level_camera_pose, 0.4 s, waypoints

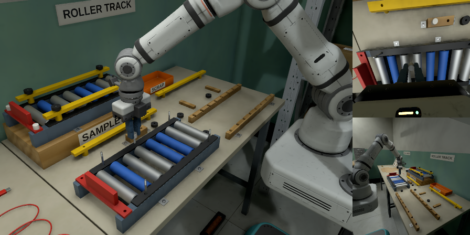R -119 490 700, 0 100 1, 63 -1 77, 16. Base. Camera 622, 1 52 85, 100 -2 0
R470622425500600501563499577016 B500500500

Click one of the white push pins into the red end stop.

R471622382500600500563500577008
